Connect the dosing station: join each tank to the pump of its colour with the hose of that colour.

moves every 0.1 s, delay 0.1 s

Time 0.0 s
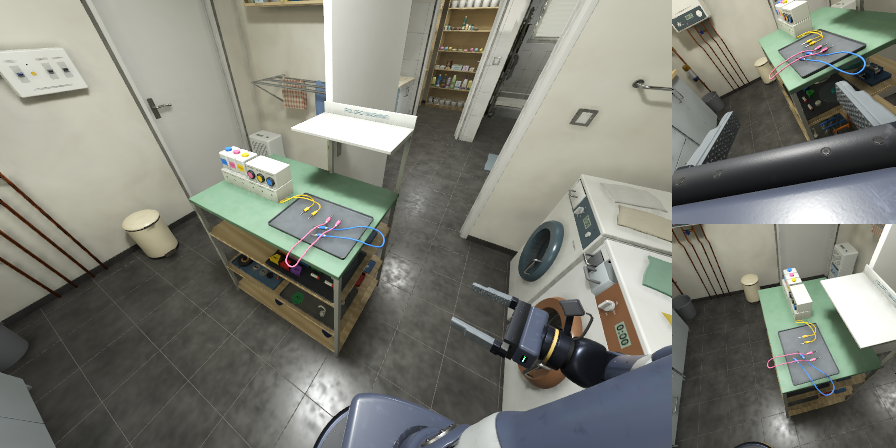C542 R573620313429522567570508571110e571536255

hold
B500502500
B501506499
B503513498
B505519498
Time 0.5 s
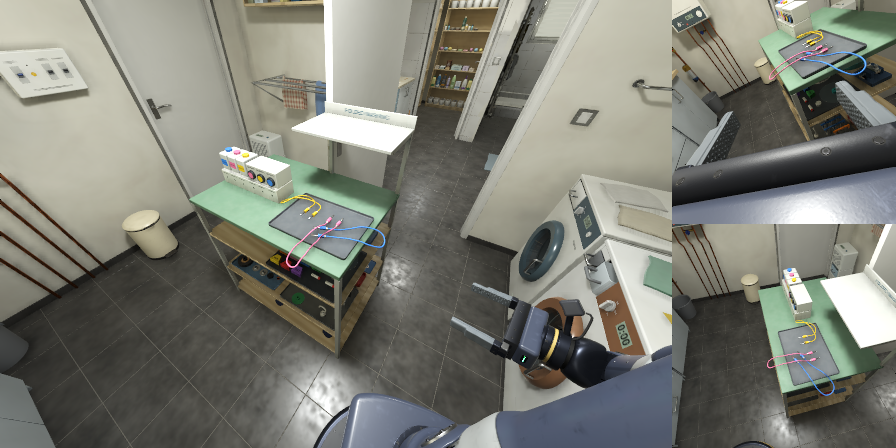C542 R573620313429521567570508571110e572536255

B506525497
B507532496
B508538496
B509542496
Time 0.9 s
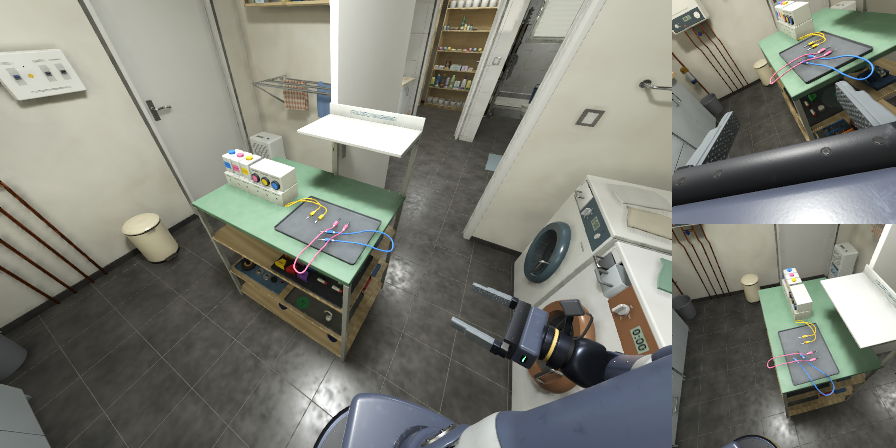C542 R573620313429521567570508571110e573536254

B510547494
B512552493
B512555494
B513560493
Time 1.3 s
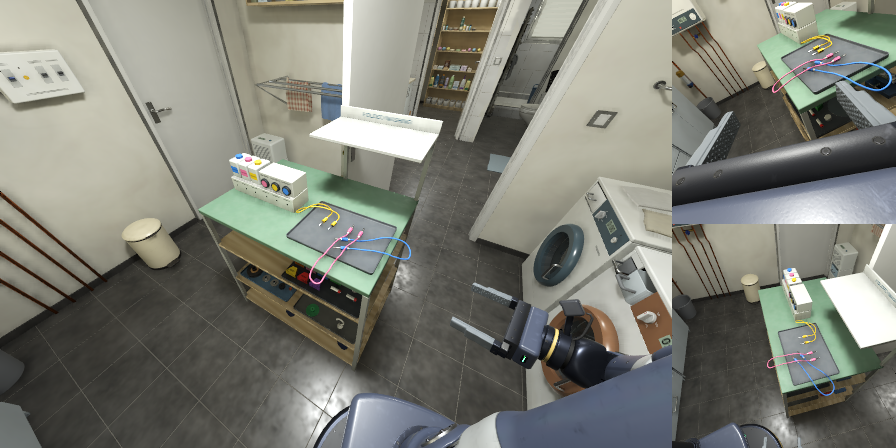C542 R573620313429521567570508571110e574536254

B514563492
B515565492
B515567492
B515569492
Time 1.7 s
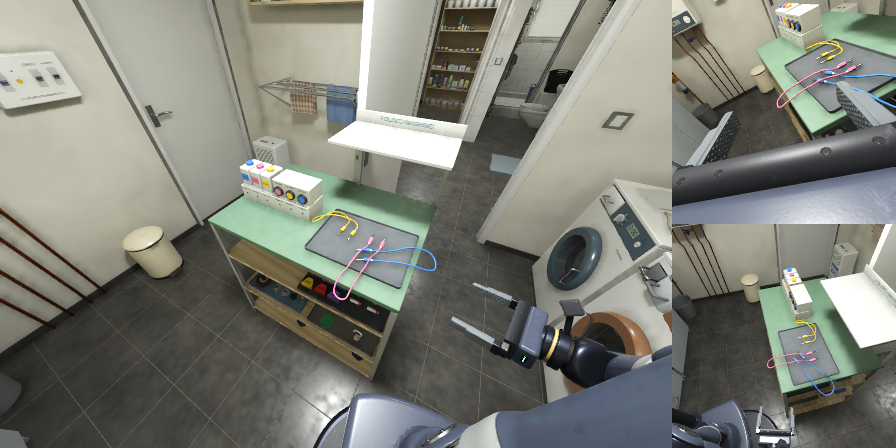C542 R573620313429522567570508571110e571536255

B516571492
B516572492
B516570492
B516569492
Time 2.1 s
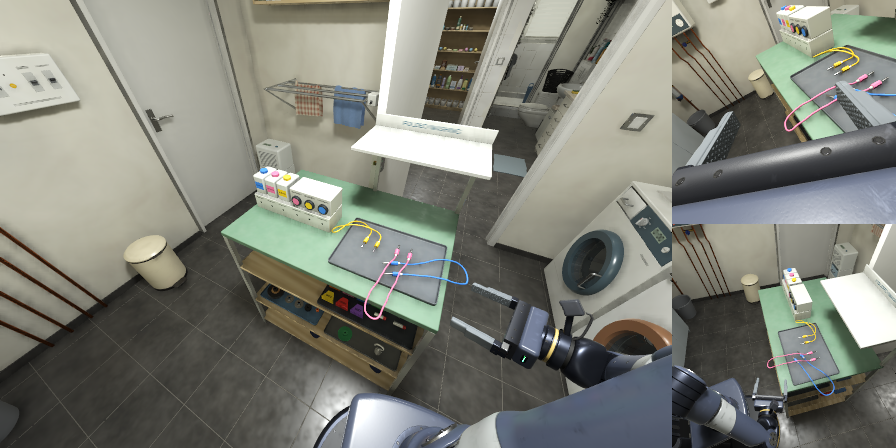C542 R573620313429522567570508571110e572536255

B516568492
B515567492
B514563492
B513560493
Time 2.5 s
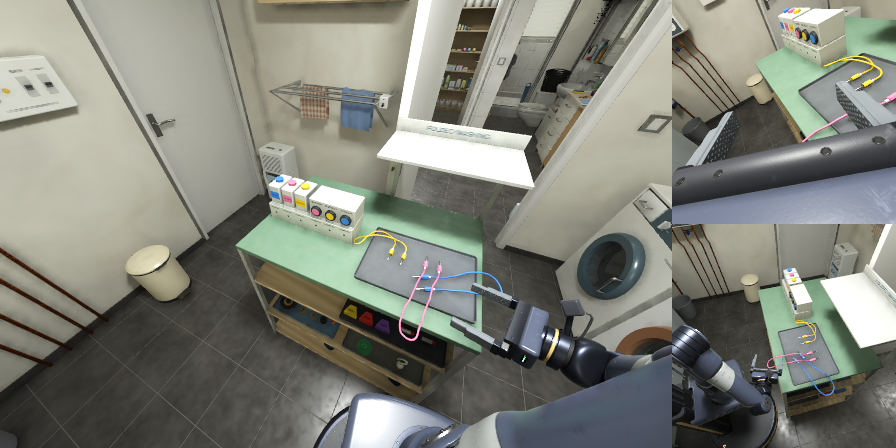C542 R573620313429522567570508571110e572536255

B513557493
B512553494
B511549494
B510544495
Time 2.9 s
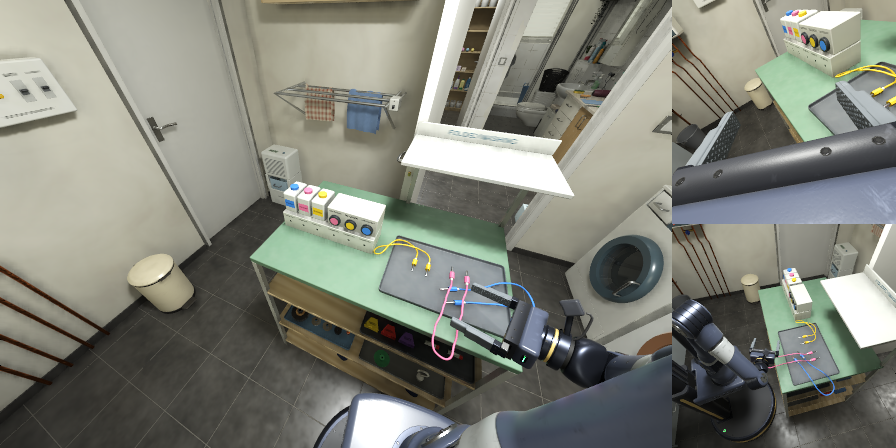C542 R573620313429522567570508571110e574536254

B508539495
B507534496
B506528497
B505521498
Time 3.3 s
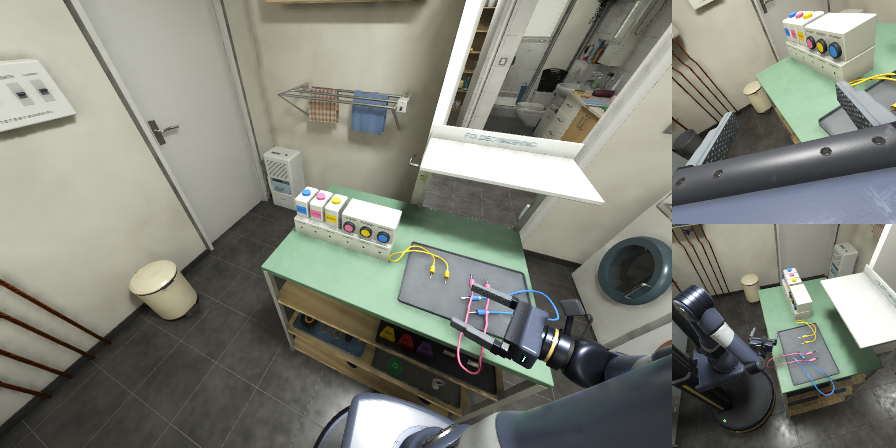C542 R573620313429522567570508571110e573536254

B504516498
B502509499
hold
hold
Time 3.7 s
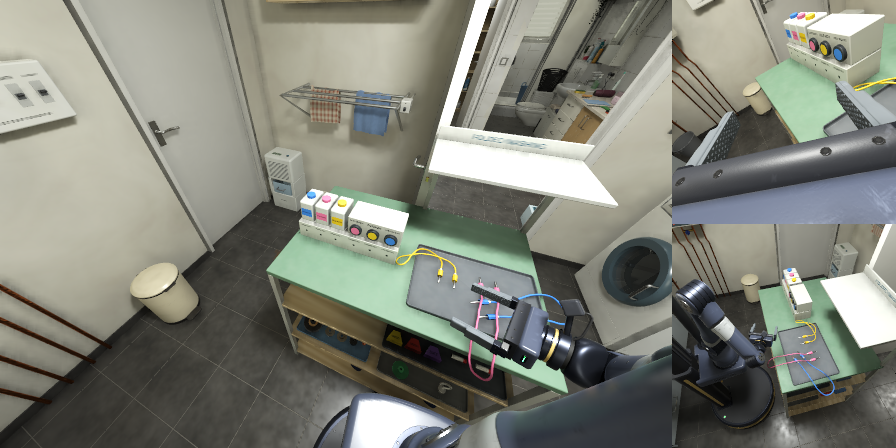C542 R573620313429522567570508571110e572536255

hold
hold
R500501501500499499500
R501503503500497498496
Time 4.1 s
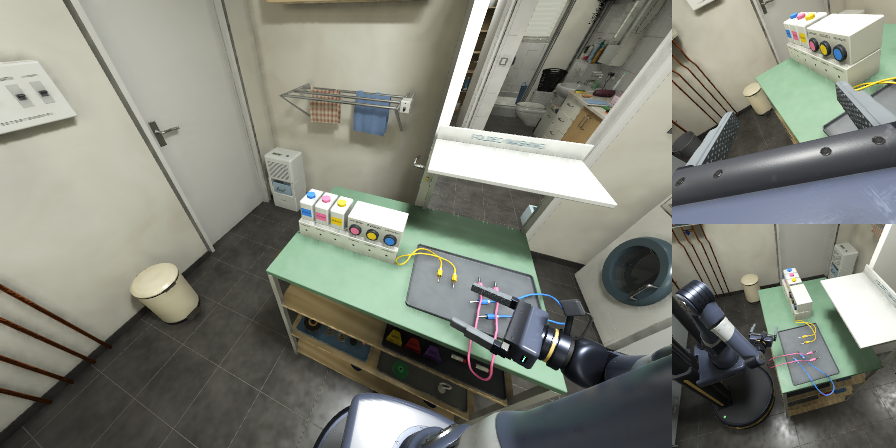C542 R573620313429522567570508571110e571536255

R502506507500494497500
R503510512500491496495
R504514516500488495500
R505517519500485493494
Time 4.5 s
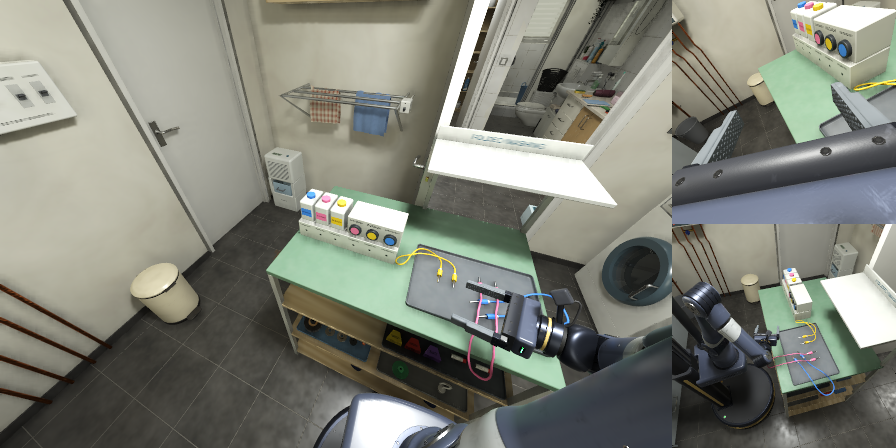C542 R574624318422526557560504580101e577539261

R506519521501483492500
R506519521501483492495
R506519521500484492500
R506518520500484492494
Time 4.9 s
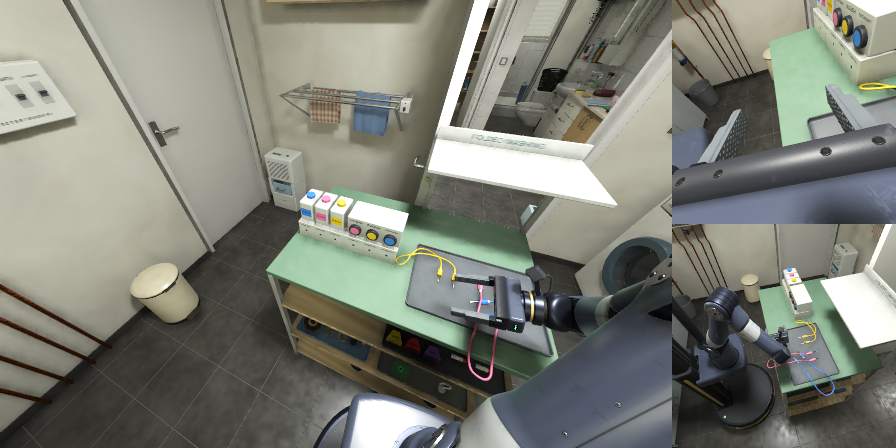C542 R576633327414536535537497593090e585545274

R507518520501484492500
R508518520501484491495
R507518520500484491500
R507518520500484492494
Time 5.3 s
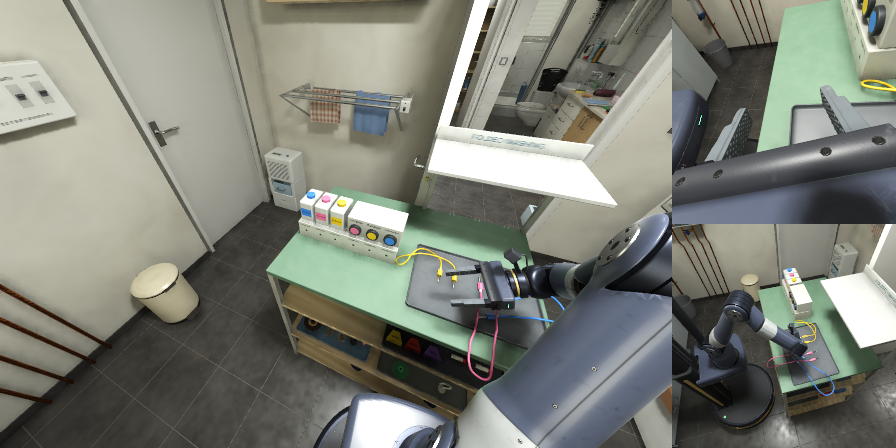C542 R579641336413547513511493599079e589553286

R508518521500484492500
R508518521501483492495
R508518520501483492500
R509518521500484492494
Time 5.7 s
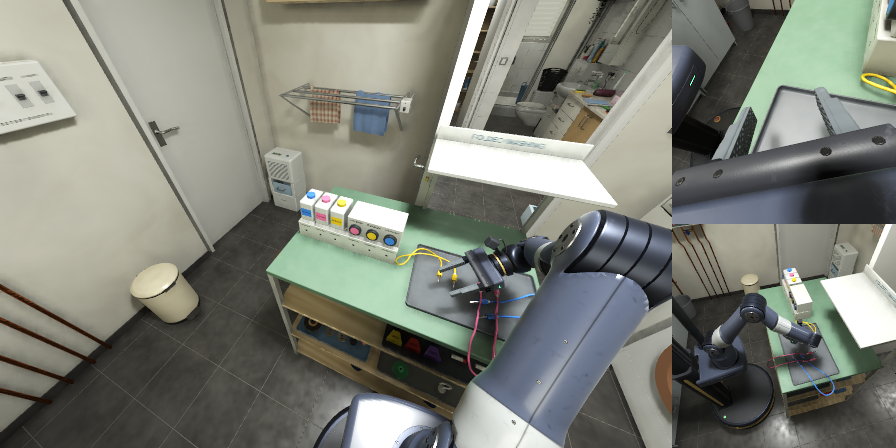C542 R582648345417556494488492599068e590559295

R509517522500484492500
R509516521501484492495
R509517522501483492500
R509516522501484492496
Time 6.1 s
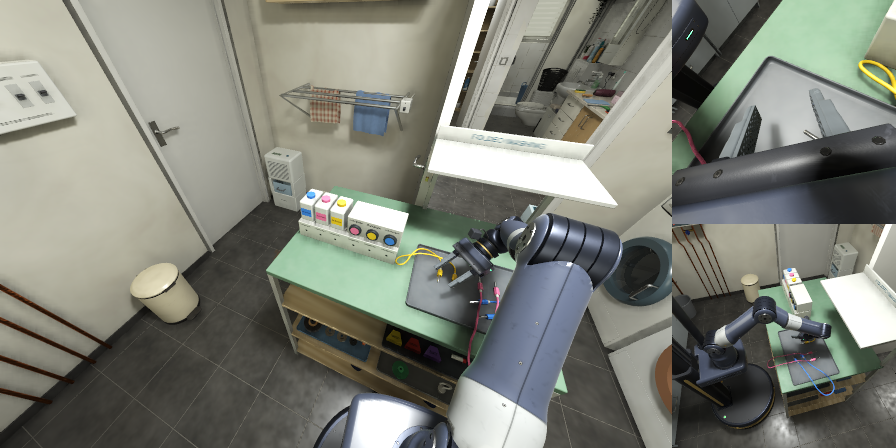C542 R586656355429565475463495593057e590570307

R508514521501486493500
R507511519500488494500
R505507512500491495500
R503503505501495497500
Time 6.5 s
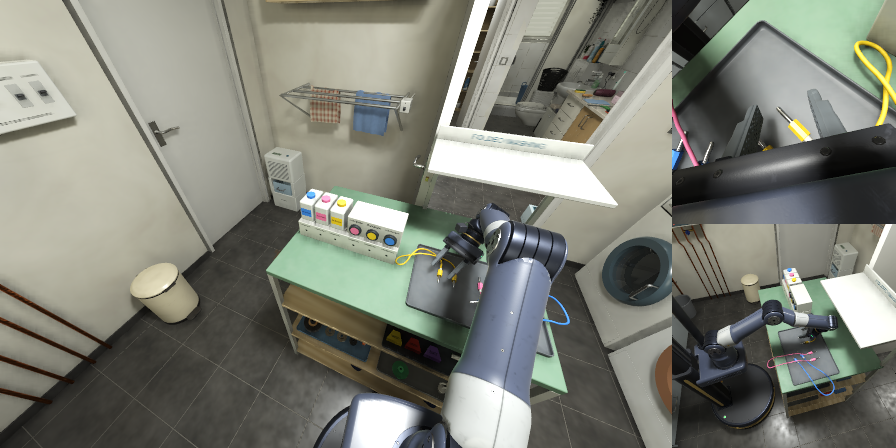C542 R589662364442572461444500583053e588583317

R501500501501498499500
hold
R500500499
hold
hold
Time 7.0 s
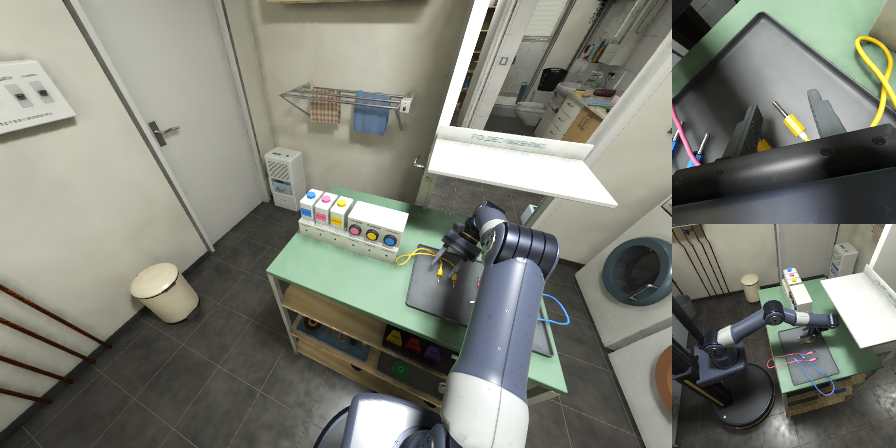C542 R590663364444573460441500581053e587585318

hold
hold
R500499498
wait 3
R499503501500499500496
R499507503500499500492
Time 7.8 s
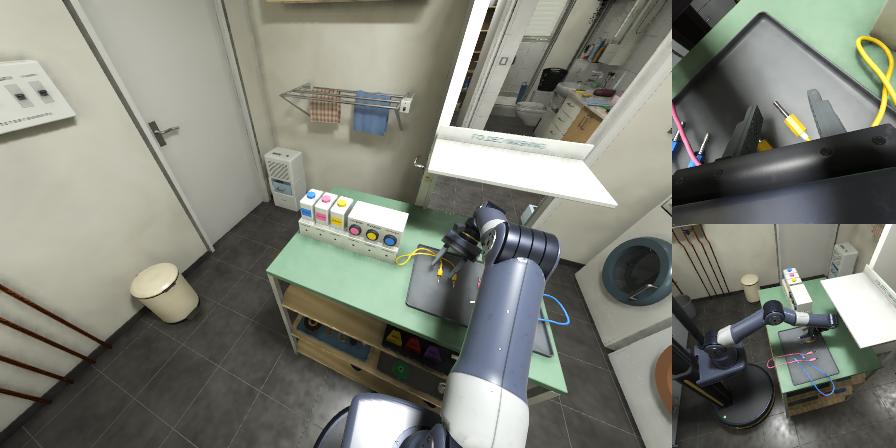C542 R590663364444573460441500581053e587585319

R502510504
R506511505
R507511505
R506508504
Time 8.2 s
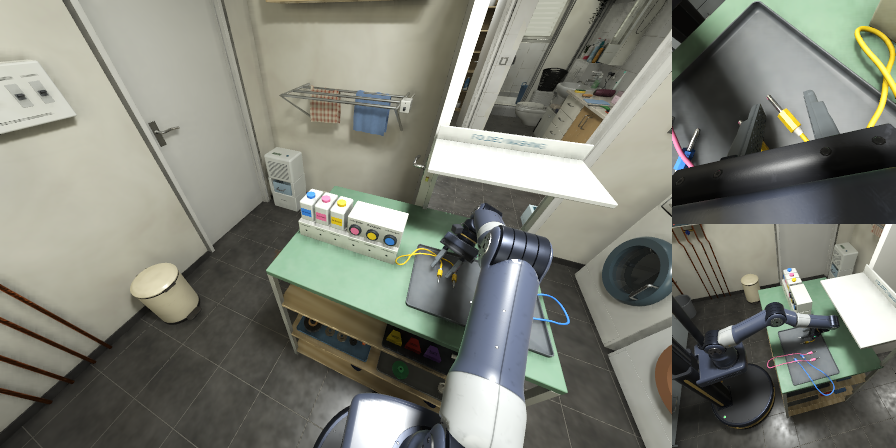C542 R591667366445573460441500581045e588589320

R504505502
R502503500
hold
hold
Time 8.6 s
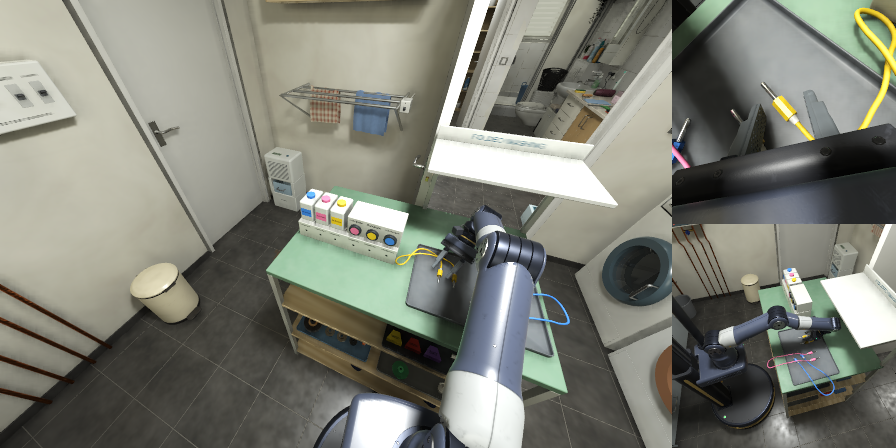C542 R593670368445573460441500581045e589594321

R500499500500500500460
R500499500500500500460
R500499499500500500460
R500499499500500500466
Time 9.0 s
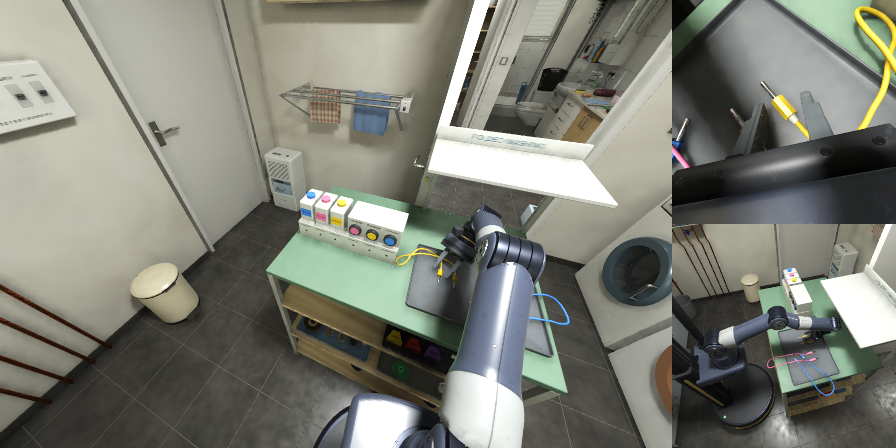C542 R593670368445573459441500581034e589594322

hold
hold
hold
hold
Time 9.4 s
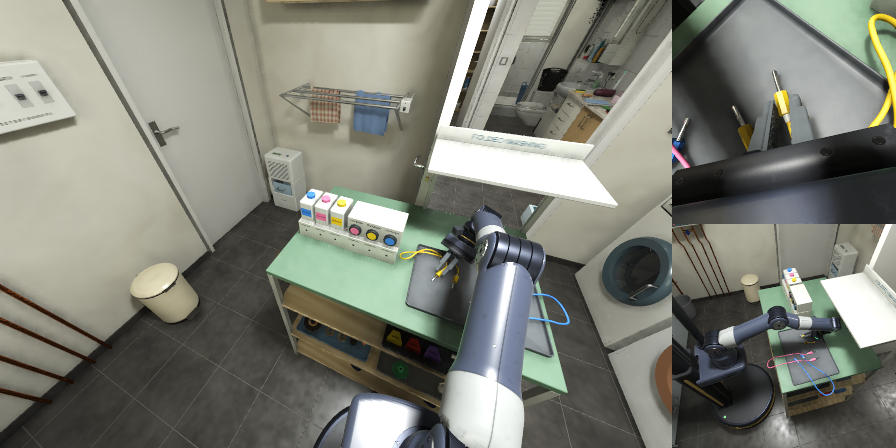C542 R593670368445573459441500581015e589594322

hold
R498494497
R497488494501502500500
R495483490502507501500
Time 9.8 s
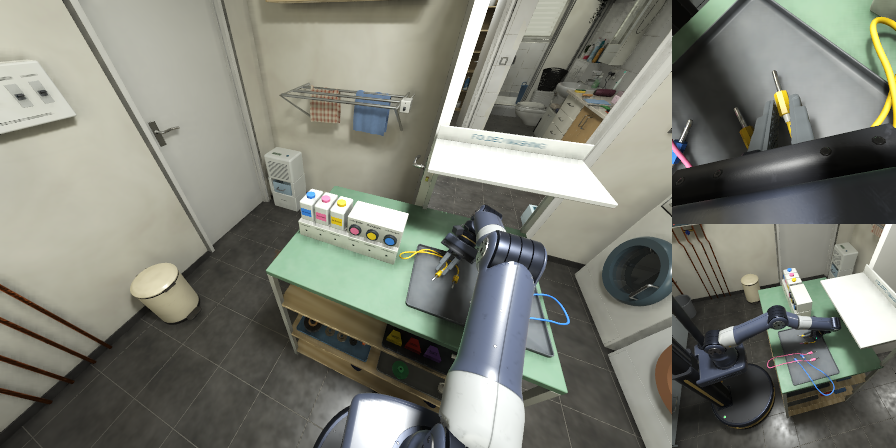C542 R592668367445573460441500581015e589593321

R492483487502512502500
R491486487502515502500
R492489489501518502500
R493491490501519502500
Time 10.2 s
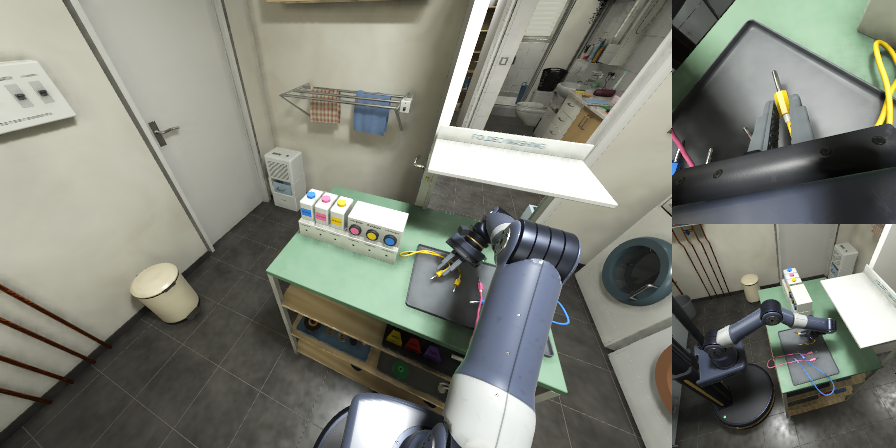C542 R589662362436572473458496591015e589580314

R494493490501519502500
R494494491501518501500
R495494492500518501500
R495494492500518501500
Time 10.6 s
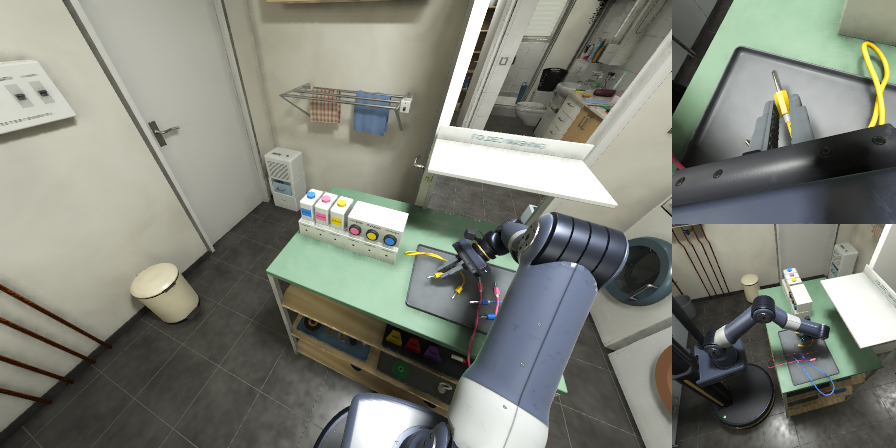C542 R586659358429571496489495599015e589567304

R495495492499519501500
R495495492499519500500
R496495492499518500500
R496494492499518500500
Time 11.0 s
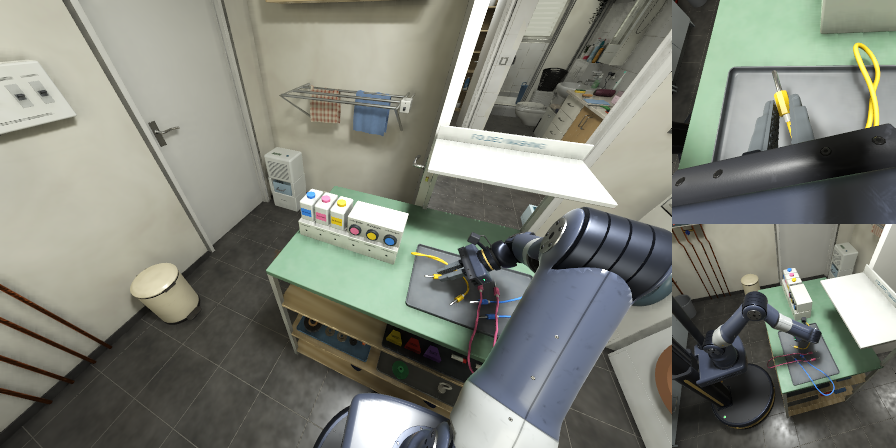C542 R585657356430570512514496599015e588560298

R496495492498518500500
R496495492498519500500
R496495493498519500500
R495494494498518500500
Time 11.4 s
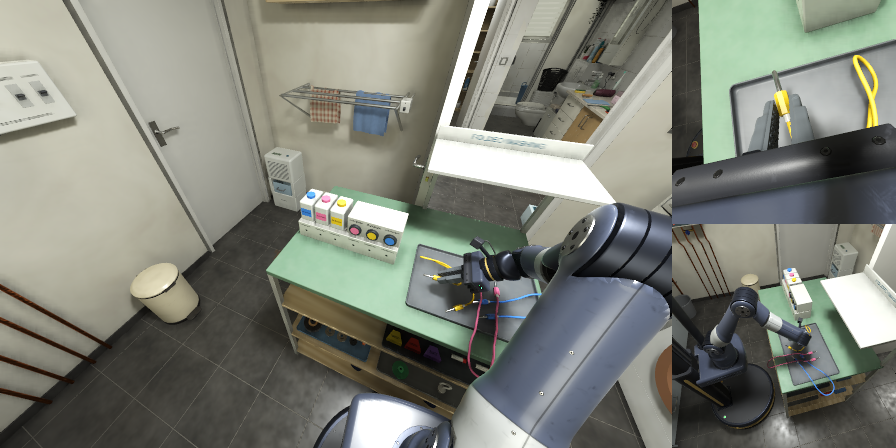C542 R583655352437571532544499590015e584551288

R494494496498518499500
R494494499498518499500
R493494504499518499500
R494496509499518498500
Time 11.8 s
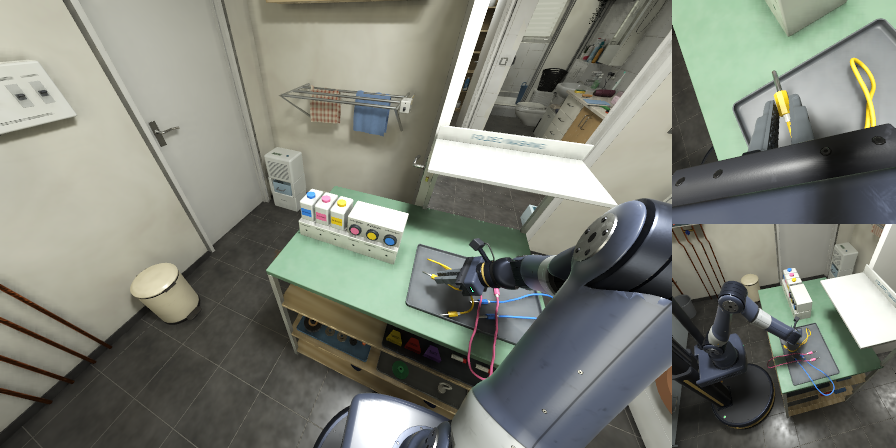C542 R580652353448572546567501574015e577545282

R496497513499519498500
R497498514499519499500
R498498514500518499500
R499499515500518499500
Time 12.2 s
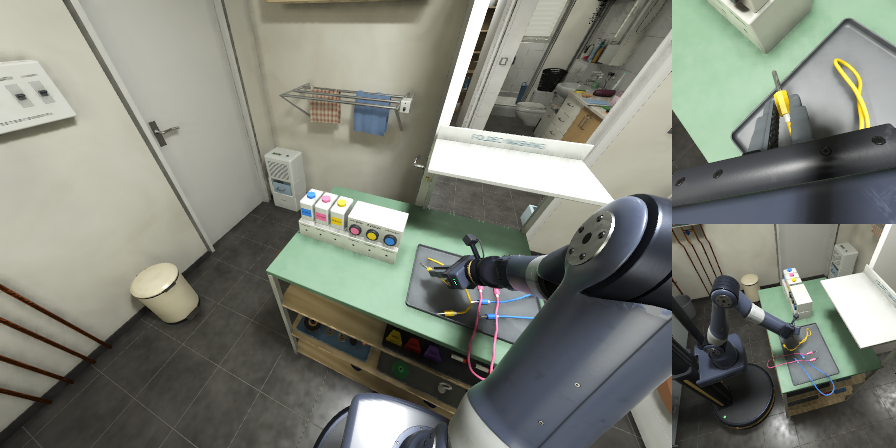C542 R579652358463574556583500555015e572543280

R499499514499519499500
R499498514500519499500
R498498514500518500500
R498499514500518500500
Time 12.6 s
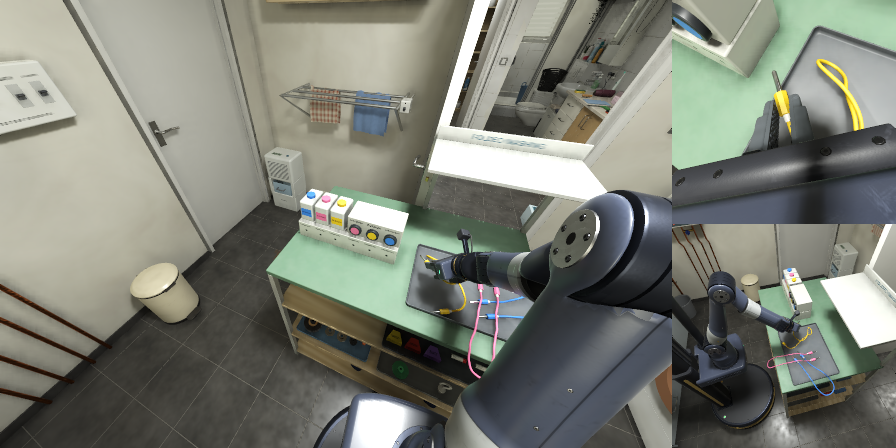C542 R578651364480575564595499530015e567541279

R498499514501518500500
R496499513501519501500
R493499511500519501500
R488500508500518501500
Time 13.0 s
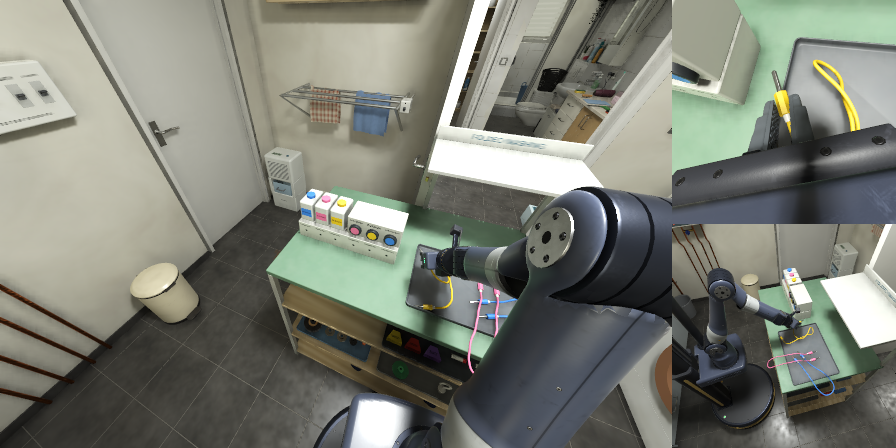C542 R577651370498574567600501502015e562541281

R484501503501518501500
R481503493500518501500
R480504483499518501500
R481505476499518500500
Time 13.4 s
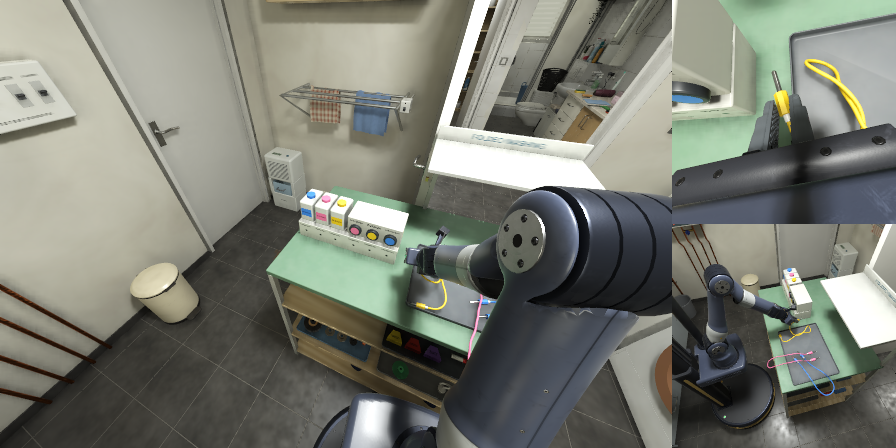C542 R568652368518575564596502471015e553540281

R481506474499517499500
R475506474500516499500
R468506479501513498500
R460505491501505498500
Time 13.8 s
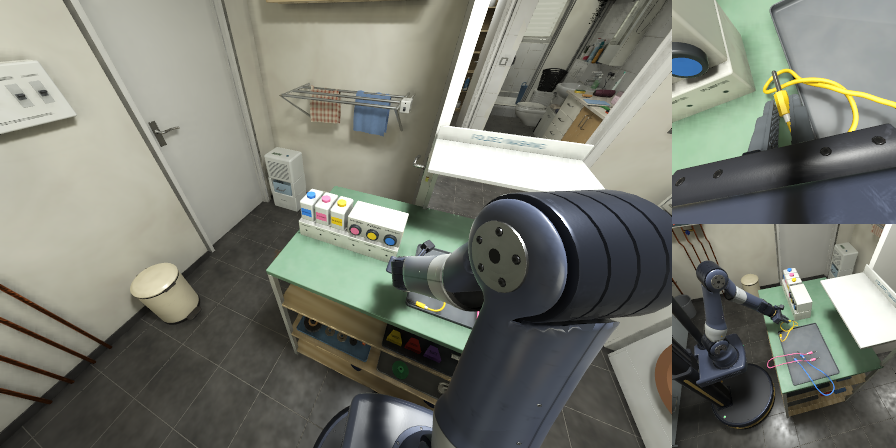C542 R557655358534574559586500449015e544539279

R454504503500496499500
R453501515500491500500
R455500522501491501500
R460503526502492501500
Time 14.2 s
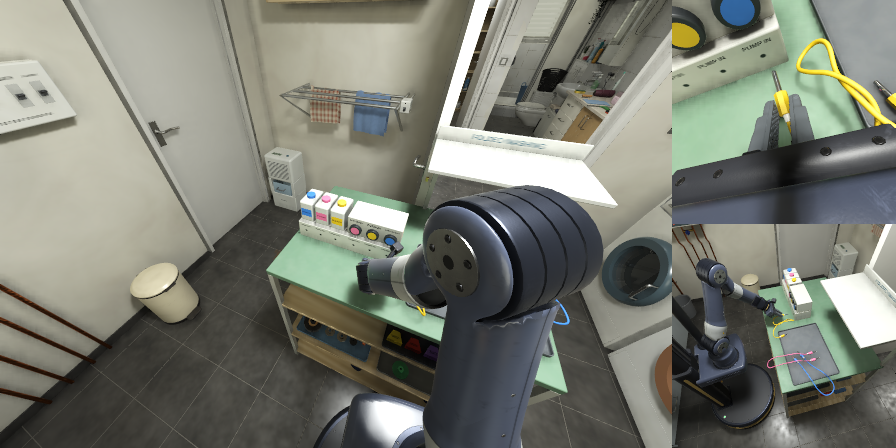C542 R540656361531573561590499456015e538541282

R467507526502494501500
R480512522500497501500
R493514517
R501512511499501500500
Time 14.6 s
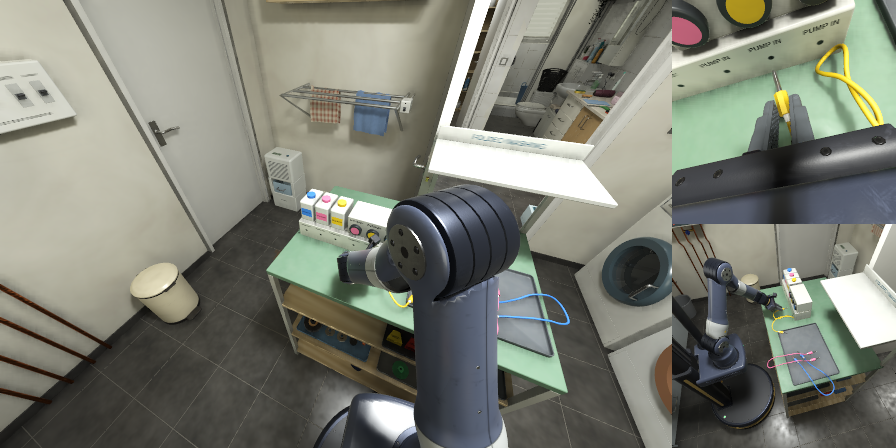C542 R527660372526573563592500461015e531546289

R503508506
R502504502
hold
hold
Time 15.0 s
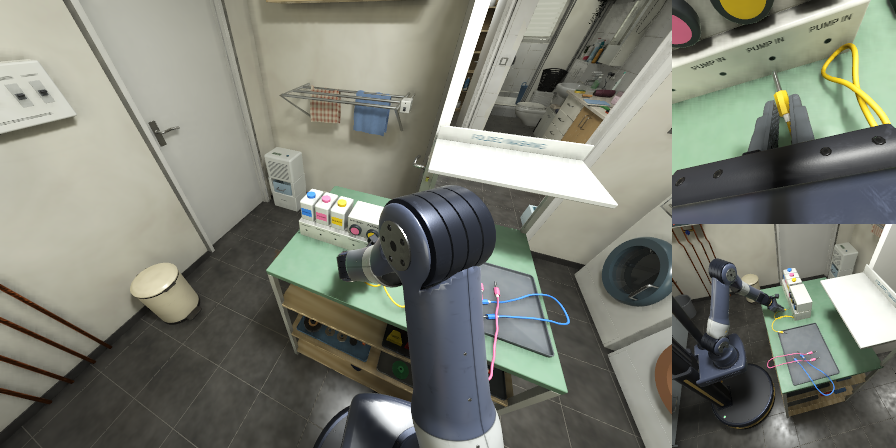C542 R528664374527573563592500461015e530549294

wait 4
R502498499
hold
hold
hold
R501499501500501500500
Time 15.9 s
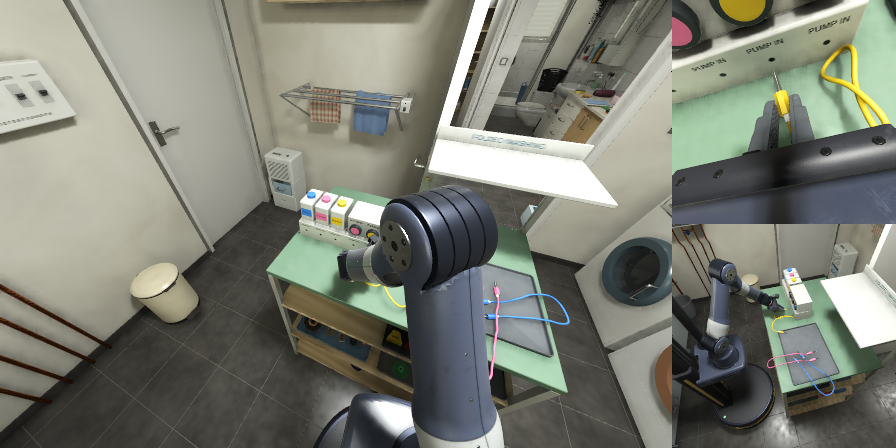C542 R528663374527573563592500461015e530549294

R501498502500503500500
R501496503500505500500
R501495504500505500500
R502496504500504500500
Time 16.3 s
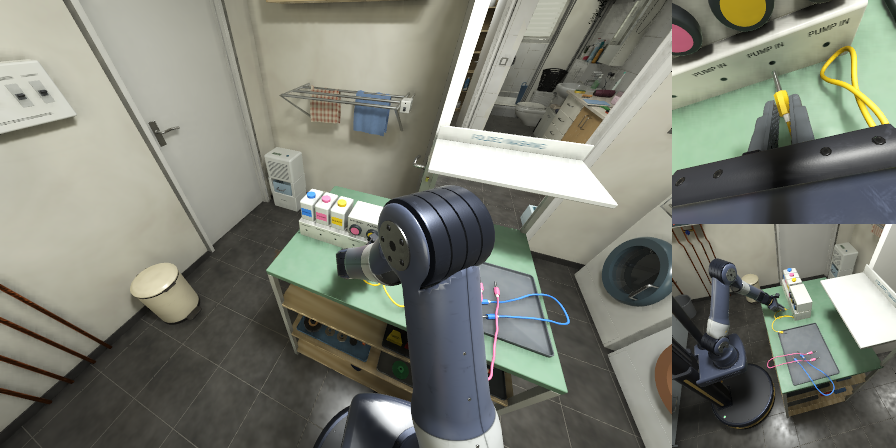C542 R528662375530573561590500457015e530549294

R503498504
R503499504
R503500504
R503500504
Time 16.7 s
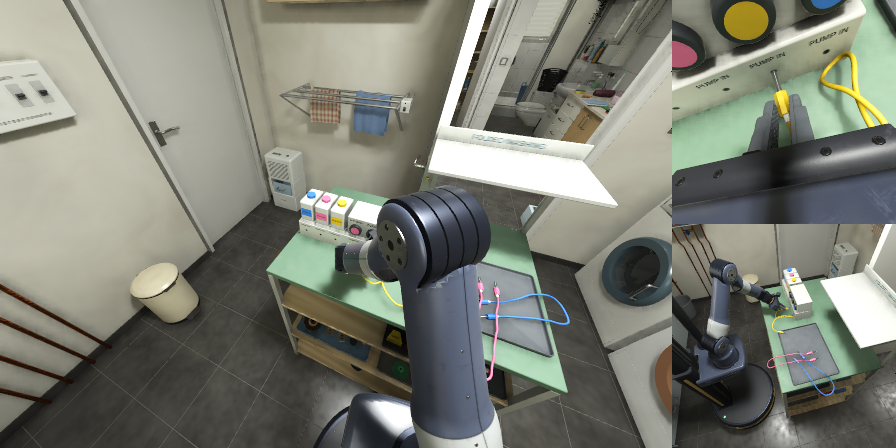C542 R529662377532573560589500454015e530550295

R503499505
R503499505
R503499504
R504499505
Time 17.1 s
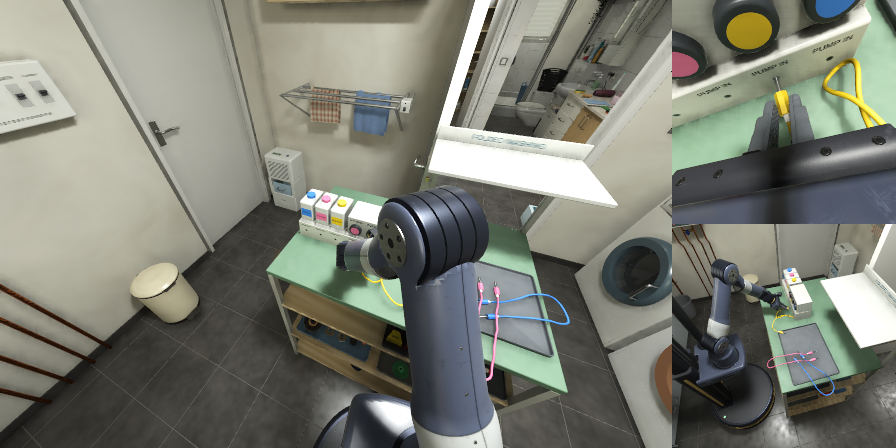C542 R530662379532573560589500454015e530551296

R504499507
R504499507
R504499506
R505498507
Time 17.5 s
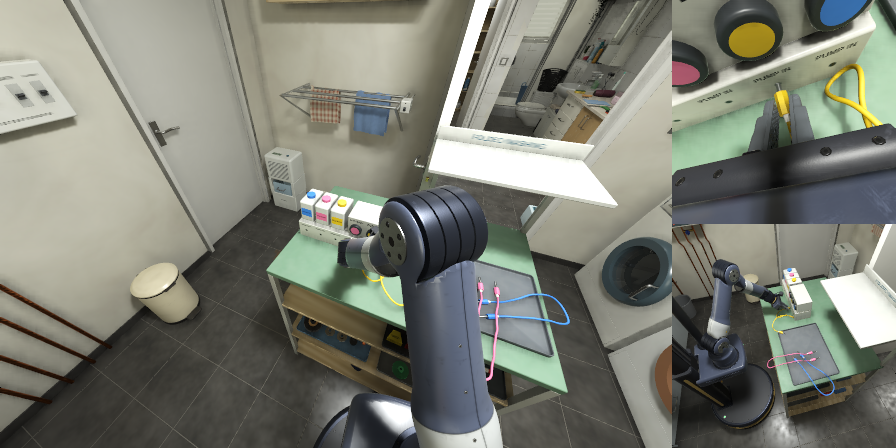C542 R531662381531574560589500454015e531551298

R505498509
R506499510
R507499512
R507498511
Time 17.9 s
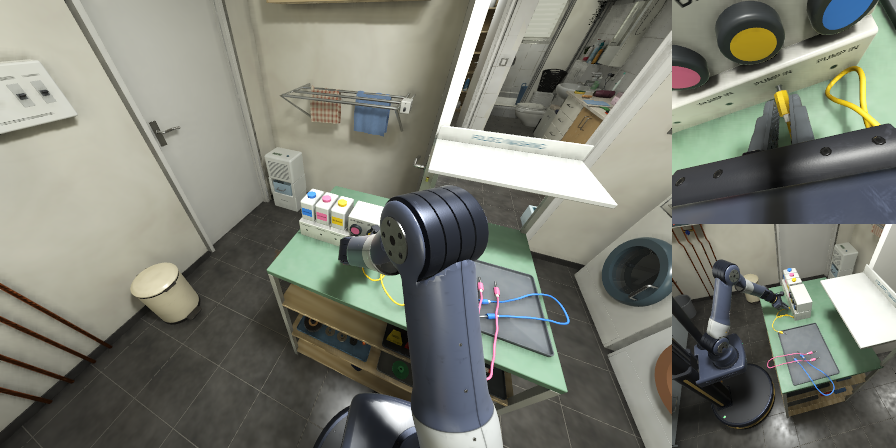C542 R531662383531574559589500454015e532552298

R505498508
R505498507
hold
hold
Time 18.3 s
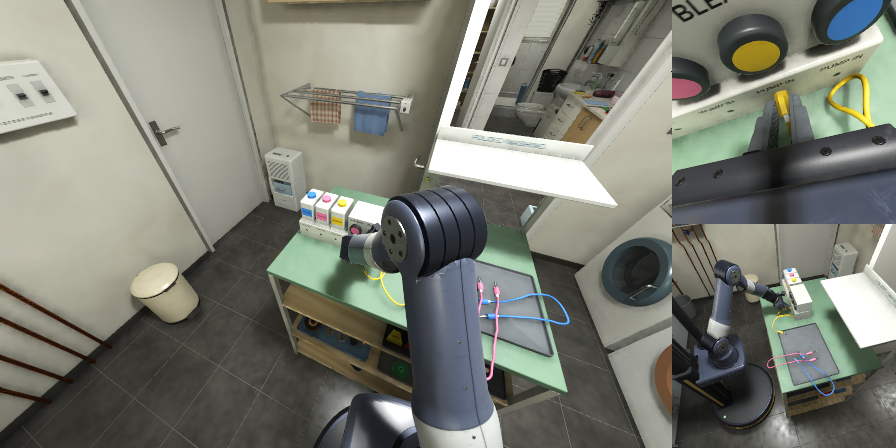C542 R532662384531575559589500454015e532552299

R502499502
R500499499
R500499498
hold
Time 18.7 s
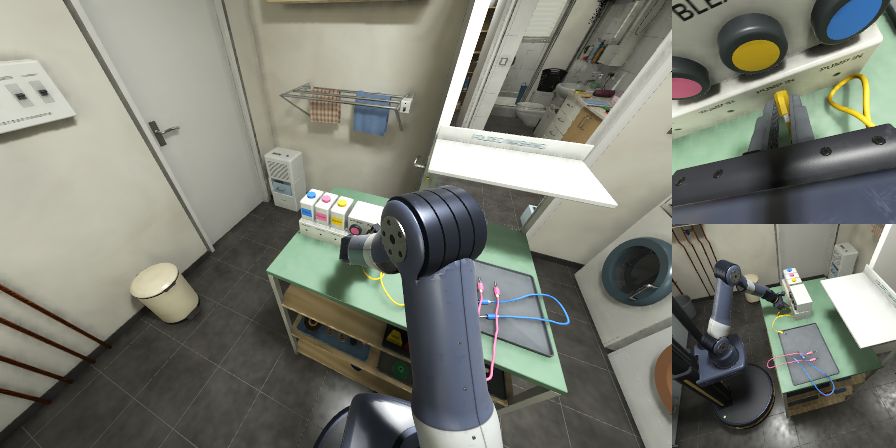C542 R532662384531574560589500454015e531552298

hold
R501499499500501500515
hold
R499495496500500500500
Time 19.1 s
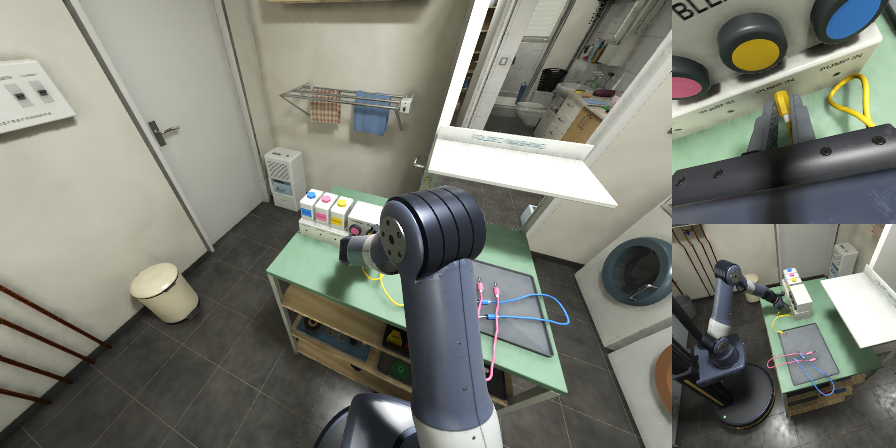C542 R532662384532573560589500454021e531552299

R499489492
R501482484500501500500
R505479475500502500504
R514484464500503500500
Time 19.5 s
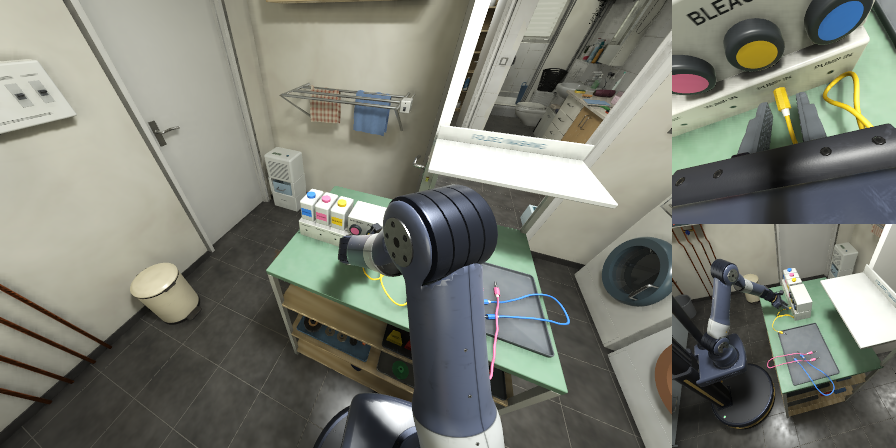C542 R531658380532573560588500453030e532549294

R522491457500504500500
R526496455500505500500
R527499455500505500505
R527501455500505500500
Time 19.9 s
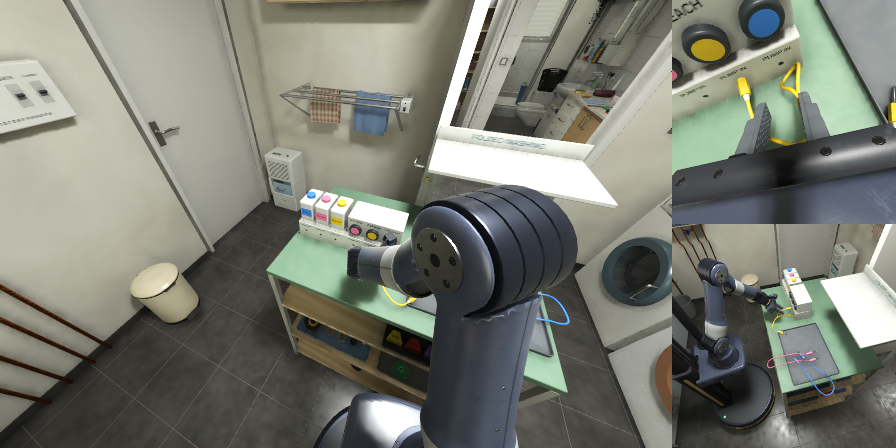C542 R539653363535573558586500448034e536541282

R528501455500505500500
R527501455499505500500
R526501457499505500504
R523501463500504500500
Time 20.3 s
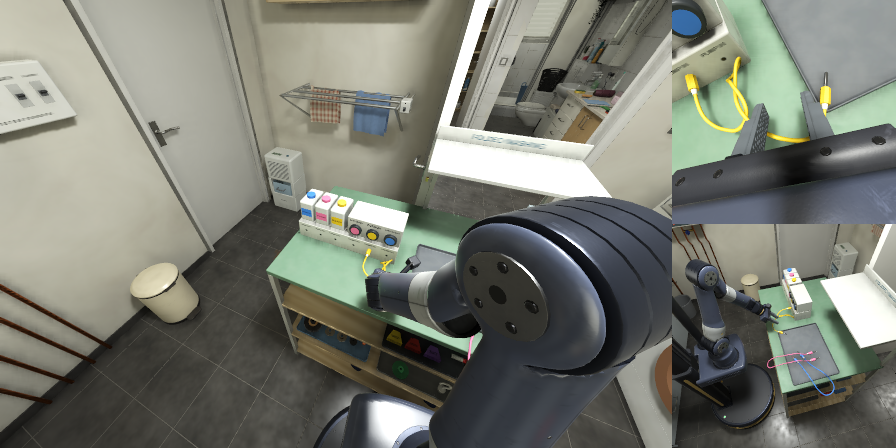C542 R553653342539573555581500442042e543536268

R519500469500503500500
R513500479
R508500487500502500500
R504500494
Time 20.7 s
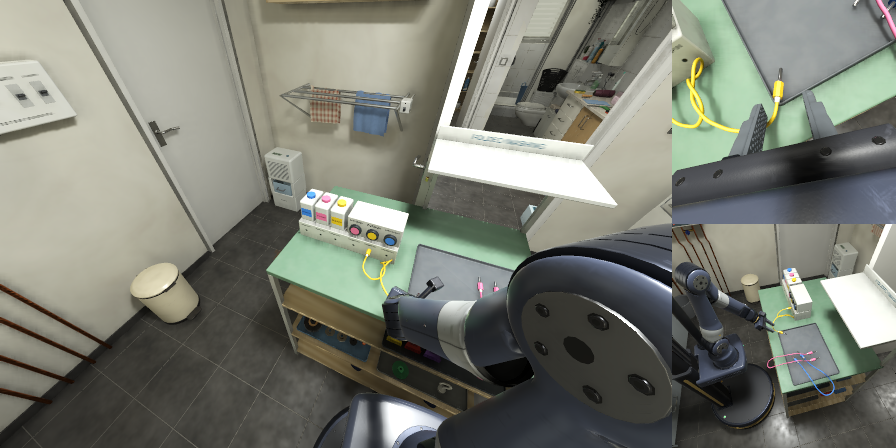C542 R560653330541573554579501439043e545534262

R502500498
hold
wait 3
R500500500
R500501501
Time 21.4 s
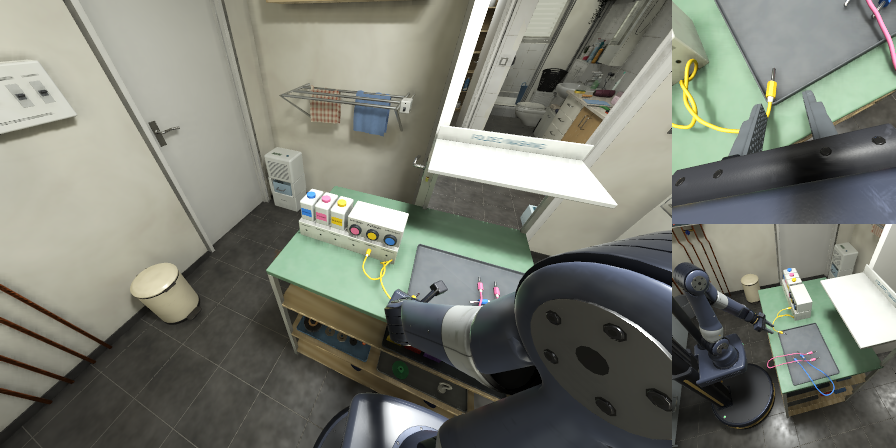C542 R560653329542573554578500438043e545534261

hold
hold
hold
R501502502499502501500
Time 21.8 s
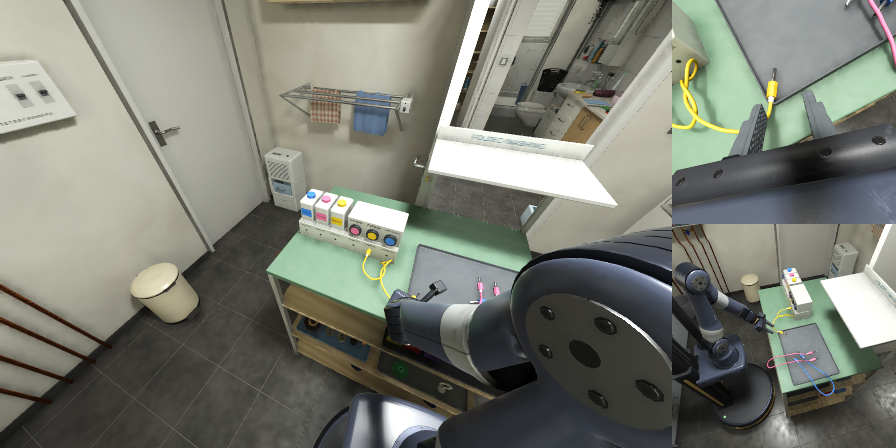C542 R560654330542573554579500438043e545534262

R501504505498504502497
R501508511496507503500
R502512516495509505500
R502514517495510506500
